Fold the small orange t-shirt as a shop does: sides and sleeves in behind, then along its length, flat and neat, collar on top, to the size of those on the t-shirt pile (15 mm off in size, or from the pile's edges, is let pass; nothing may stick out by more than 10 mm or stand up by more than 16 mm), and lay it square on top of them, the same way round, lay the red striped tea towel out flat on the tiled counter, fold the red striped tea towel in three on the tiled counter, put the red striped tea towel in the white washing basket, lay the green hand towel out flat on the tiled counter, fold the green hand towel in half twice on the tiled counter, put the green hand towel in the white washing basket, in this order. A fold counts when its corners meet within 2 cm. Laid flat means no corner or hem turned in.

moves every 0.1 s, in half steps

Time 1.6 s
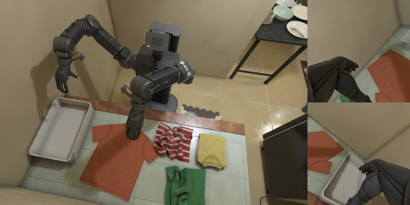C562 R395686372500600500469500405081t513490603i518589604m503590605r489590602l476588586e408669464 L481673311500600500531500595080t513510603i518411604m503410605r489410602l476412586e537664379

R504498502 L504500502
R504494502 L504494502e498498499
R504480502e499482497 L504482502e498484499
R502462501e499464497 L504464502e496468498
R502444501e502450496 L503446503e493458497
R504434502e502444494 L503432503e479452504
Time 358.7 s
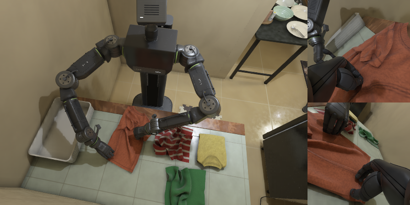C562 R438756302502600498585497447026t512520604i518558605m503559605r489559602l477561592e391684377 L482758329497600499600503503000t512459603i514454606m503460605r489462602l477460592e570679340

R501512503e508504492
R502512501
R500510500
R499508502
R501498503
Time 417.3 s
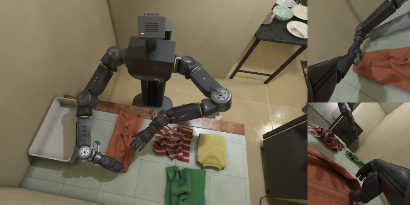C562 R455753283549586484582449473034t513516604i518563605m503563605r489563602l476565592e408717366 L488738315482598494572517567024t547413562i523380581m504371586r485379582l467396571e583674347

L506494485
L503498497500498500500
L502498501
hold
hold
Lt503502501i500501501
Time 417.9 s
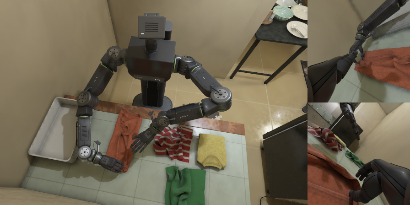C562 R455753283549586484582449473034t513516604i518563605m503563605r489563602l476565592e408717366 L488738314482598495571517568024t547413562i523380581m504371586r485379582l467396571e582673347

Lt515516510i498508509m500505505r500501501l500501501
Lt518540525i497517516m500516512r501509508l501503504
Lt500563536i496525518m500527516r503516513l504507508
Lt464575533i497523514m500527512r503520514l508512512
Lt450559518m500520507r503521511l508512510
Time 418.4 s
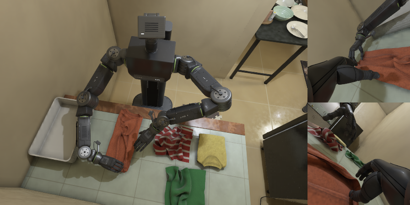C562 R455753283549586484582449473034t513516604i518563605m503563605r489563602l476565592e408717366 L488738314482598495571517568069t542486605i518407602m504401603r488398597l473406581e582673347

Lt465535504m500513503r502516507
Lt485516497
Lt492507498
R497494503502502501500t500499500i500501500m500501500r500501500l501501500 L498498499t494494500i500506501m500506500r500506500l501504503
R491488505503508503500 L496500494503496499500t496486501i500511501m500511500r500511500l501508505
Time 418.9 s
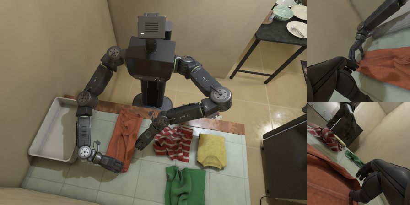C562 R455753283548586484581449472035t513516604i518563605m503563605r489564602l477566592e408717366 L488738314482598495571517568078t513505604i518415605m504414605r490414602l476414587e582673347

R485480509504514506500 L494500489503494499500t499485501i500513501m500511500r500512500l501508504
R480476511506520507500 L492500483503492499500t500488500i500512500m499512500r500512500l501507503
R478474510508522508500 L491498481503490499500t500489500i500512500m499512500r500512500l500508502
R478472510508524508500 L490500478504490500500t500495500i500511500m500512500r500512500l500511501
R476472509509526508500 L489500476504490500500t500494500i500505500m500505500r500505500l499509500
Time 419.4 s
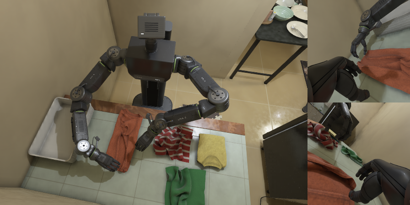C562 R450748284541589482579455458036t513515604i518563605m503563605r489564602l477566592e399713371 L486738310483599497567514573042t513488605i518434605m503433606r490433602l477432593e579673346

R476472509509526508500 L489500476504490500500t500501500i500501500m500502500r500504500l500501499
R476474509509528508500e465458520 L487500475503488497500t500493499i500503499m500502499l500501499
R478478510509528510500 L488500473503488497500t500499500i500502500m500503500
R478484510511530509500 L485502474505488498500t500493499i500504500m500503500
R479490508512532507500 L486502472504486500500t500501500i500500501m500501500e465500489
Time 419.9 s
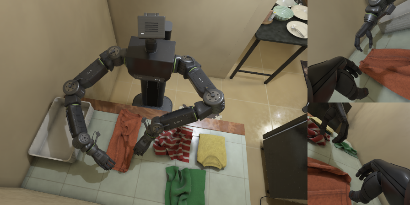C562 R445744285530593481571465439036t513515604i518563605m503563605r489564602l477566592e391705376 L483739304485599499561510579033t513483604i518438605m503436605r490436602l477435592e573673344

R480494507513532506500 L484502471504486500500i500499500e463496491
R482496507514532504500 L485502470503488499500i500499500e465498491
R481496509515532504500 L484502471503490499500
R483498508515532504500 L484504471503490499500
R483498508515532504500 L484504471503490499500
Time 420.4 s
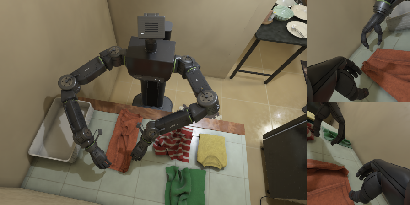C562 R440744287523596485554474420036t513515604i518563605m503563605r489564602l477566592e388696379 L480740297486599501554507584036t512485604i518437605m503436605r490436602l477435592e566673342

R484498506514532504500 L482506471503490499500
R484496506514532504500e505450498 L481506472502492501500
R484496506514532502500e506456496 L481506472502492501500
R486496507514532504500e509458493 L481506474502492501500
R489498506514530504500e513462490 L482506475502492501500
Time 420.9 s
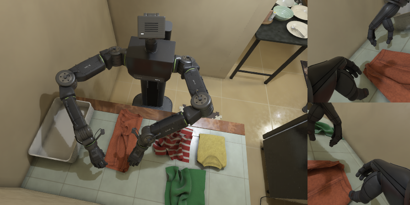C562 R436744288518598490535484408036t513515604i518563605m503563605r489564602l477566592e388686379 L475741291486599502548505587036t512485604i518437605m503436605r490436602l477435592e560675340

R489500506514530504500e513470490 L482508477503492499500
R491498505512528503500e513476490 L483508478503492499500
R494498504512526503500e513480490 L483508478501492498500
R494496504512524503500 L485508480500492500500
R494498504510524502500 L485506480500494500500
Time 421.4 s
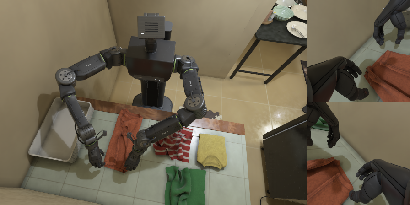C562 R434744288515599496516493402036t513515604i518563605m503563605r489564602l477566592e390681378 L471743286487599503543503590036t512485604i518437605m503436605r490436602l477435592e553677339

R497496503510522502500 L486506483500494500500
R498498504507516503500 L490504487
R499498502504510502500 L494502493500498500500
R501498503 L498500499
hold
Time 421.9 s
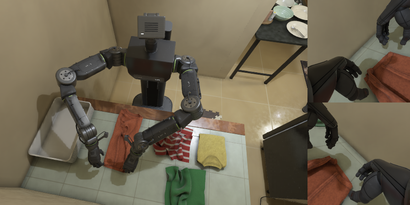C562 R433744289514599498506497400036t513515604i518563605m503563605r489564602l477566592e392679377 L469744283487599504542502591036t512485604i518437605m503436605r490436602l477435592e549679339

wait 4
R504500502
hold
hold
R503498503
hold
hold
hold
R503502497 L501504494
R506508492 L497508486
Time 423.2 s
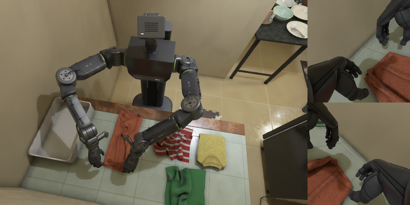C562 R434744289514599498507497400036t513515604i518563605m503563605r489564602l477566592e392679377 L469744283487599504542502591036t512485604i518437605m503436605r490436602l477435592e549680339

R507512488502500501500 L493514480
R508516486 L491516476499498502500
R507518488 L491520476
R507520488 L492520479
R508522492 L492522483
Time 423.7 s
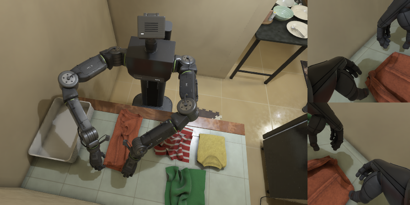C562 R435748285514599499507498400036t513515604i518563605m503563605r489564602l477566592e395681373 L467748278486599504541502591036t512485604i518437605m503436605r490436602l477435592e544685338

R505524493 L490524487
R504522495 L486524492
R503522497 L482522497
R503520499e511508489 L480520500
R504518502 L481516505
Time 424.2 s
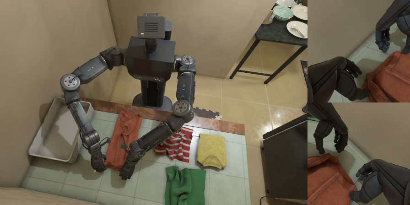C562 R435752284514599499507498400036t513515604i518563605m503563605r489564602l477566592e396684371 L464753276486599504541502591036t512485604i518437605m503436605r490436602l477435592e539690338

R504512502 L487510505
hold
hold
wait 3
L503498503
L505498504
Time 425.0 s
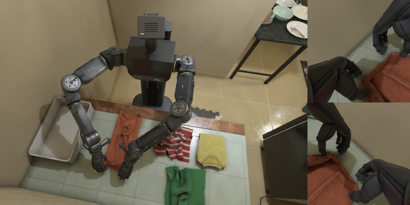C562 R436755284514599499507498400036t513515604i518563605m503563605r489564602l477566592e397684371 L462755276486599503541503591036t512485604i518437605m503436605r490436602l477435592e537691338

hold
hold
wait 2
R501502503 L501502503
R501504503 L501504503
R501506503 L500506504
